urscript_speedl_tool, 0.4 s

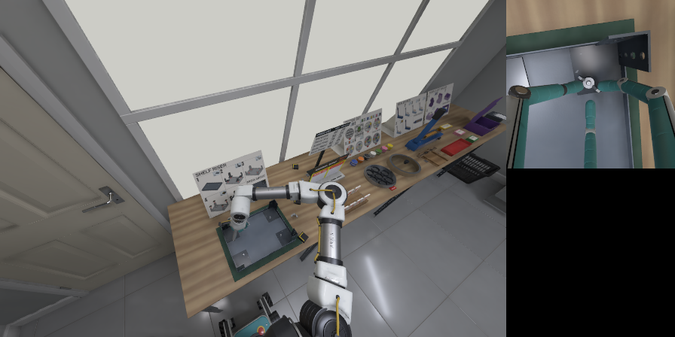R -94 917 345, -14 99 5, 20 -2 98, 24, tips 0 -19 200, 16 9 200, -16 9 199. Base. Camera 961, 0 75 66, 100 0 0

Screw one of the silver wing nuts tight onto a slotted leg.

speedl(in_tool([-0.006, -0.001, 0.040, 0.00, 0.00, 0.01]), a=5)
rq_move(220)
set_thumb([0.000, 0.000, 0.000])
set_index([0.000, 0.000, 0.000])
set_middle([0.000, 0.000, 0.000])
set_base([0.000, 0.000, 0.000])
